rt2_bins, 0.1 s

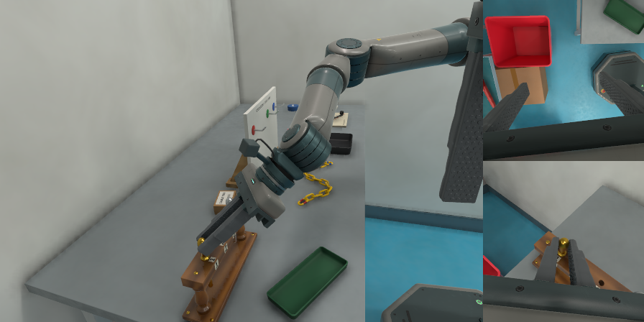R 738 330 148, 70 33 -63, 42 -91 0, 18. L 423 555 385, 0 0 -100, 0 -100 0, 128. Camera 540 725 530, 24 -86 -45, -97 -22 -9

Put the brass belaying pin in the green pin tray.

0 128 128 132 128 128 128 255 128 128 128 128 128 128 0
